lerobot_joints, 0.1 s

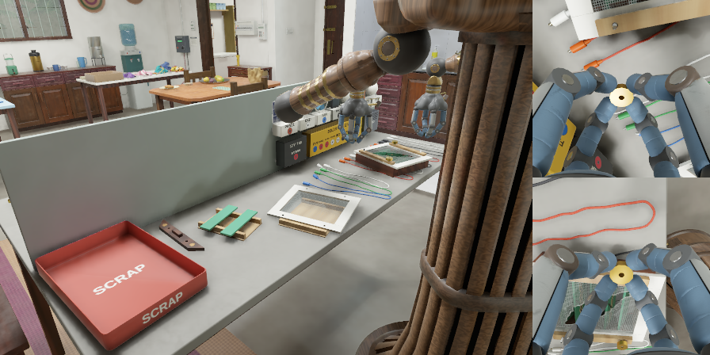R joints 35 89 -105 90 89 -75 -115, 735 -161 930, 0 1 -100, -98 18 1, 22, tips 0 -21 178, 22 -1 178, 0 21 178, -20 0 178. L joints 42 62 -80 100 63 -103 115, 688 179 930, 1 1 -100, -47 -88 -1, 22, tips 0 22 178, 21 0 178, 0 -20 178, -20 0 178. Torso joints 363. Base. Camera -800 576 1397, 92 -1 -39, -2 -100 -3
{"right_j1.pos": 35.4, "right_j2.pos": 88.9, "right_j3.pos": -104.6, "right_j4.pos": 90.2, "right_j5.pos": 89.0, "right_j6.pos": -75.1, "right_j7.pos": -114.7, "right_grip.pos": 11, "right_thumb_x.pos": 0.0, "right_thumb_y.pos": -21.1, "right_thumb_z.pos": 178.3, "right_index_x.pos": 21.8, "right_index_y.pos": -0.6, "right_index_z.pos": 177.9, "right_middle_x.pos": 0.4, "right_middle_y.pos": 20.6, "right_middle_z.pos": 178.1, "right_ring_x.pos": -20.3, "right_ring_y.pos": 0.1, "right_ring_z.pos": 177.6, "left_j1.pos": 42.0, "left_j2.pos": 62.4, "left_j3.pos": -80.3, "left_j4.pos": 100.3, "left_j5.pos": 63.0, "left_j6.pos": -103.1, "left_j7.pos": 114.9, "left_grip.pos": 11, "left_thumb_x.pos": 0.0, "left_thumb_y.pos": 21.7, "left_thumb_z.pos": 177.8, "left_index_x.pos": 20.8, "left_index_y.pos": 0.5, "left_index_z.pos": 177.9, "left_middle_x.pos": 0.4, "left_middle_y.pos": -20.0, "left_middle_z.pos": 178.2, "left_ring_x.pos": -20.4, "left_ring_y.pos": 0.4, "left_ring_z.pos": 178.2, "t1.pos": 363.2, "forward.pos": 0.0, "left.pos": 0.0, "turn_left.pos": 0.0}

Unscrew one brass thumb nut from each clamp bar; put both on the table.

{"right_j1.pos": 34.7, "right_j2.pos": 88.4, "right_j3.pos": -104.2, "right_j4.pos": 84.0, "right_j5.pos": 89.6, "right_j6.pos": -75.3, "right_j7.pos": -97.6, "right_grip.pos": 4, "right_thumb_x.pos": -1.0, "right_thumb_y.pos": -17.1, "right_thumb_z.pos": 176.2, "right_index_x.pos": 16.6, "right_index_y.pos": -0.1, "right_index_z.pos": 175.2, "right_middle_x.pos": -0.5, "right_middle_y.pos": 15.2, "right_middle_z.pos": 175.3, "right_ring_x.pos": -14.9, "right_ring_y.pos": -0.1, "right_ring_z.pos": 174.9, "left_j1.pos": 46.2, "left_j2.pos": 64.9, "left_j3.pos": -85.2, "left_j4.pos": 101.9, "left_j5.pos": 66.0, "left_j6.pos": -99.3, "left_j7.pos": 91.3, "left_grip.pos": 4, "left_thumb_x.pos": 0.0, "left_thumb_y.pos": 19.4, "left_thumb_z.pos": 177.2, "left_index_x.pos": 14.1, "left_index_y.pos": 0.3, "left_index_z.pos": 174.5, "left_middle_x.pos": 1.1, "left_middle_y.pos": -14.4, "left_middle_z.pos": 175.6, "left_ring_x.pos": -14.2, "left_ring_y.pos": -0.5, "left_ring_z.pos": 175.1, "t1.pos": 363.1, "forward.pos": -0.1, "left.pos": 0.0, "turn_left.pos": 0.0}
